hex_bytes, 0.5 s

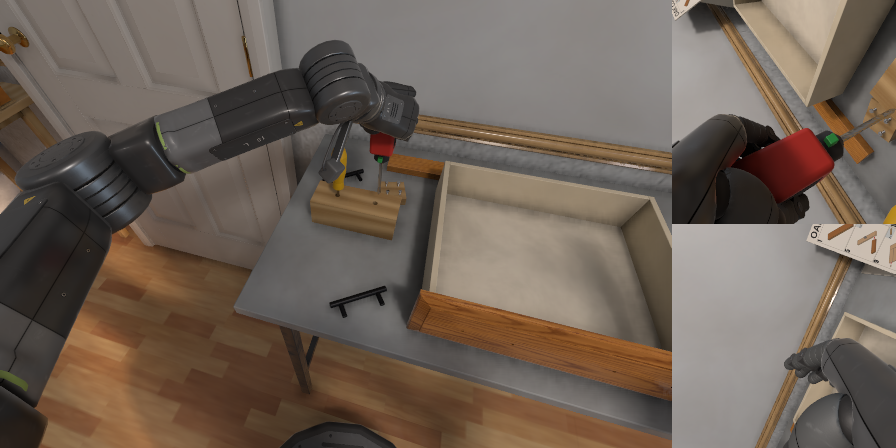R 454 197 143, -60 -11 79, 72 35 59, 96, tips 15 -12 123, 21 106 124, 4 106 125, -13 107 122, -28 104 102. L 80 336 513, -8 58 81, -97 -22 6, 15, tips 21 -32 123, 25 -75 126, 5 -50 112, -10 -38 102, -21 -41 100. Base. Head 5 48. Camera 583, 0 77 64, 100 0 0

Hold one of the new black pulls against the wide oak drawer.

80080080080080080000080080080080080080080080080080080080080080080083695D6EB83081782DFE6800800800800800800800800800800800800800800800800800800800800
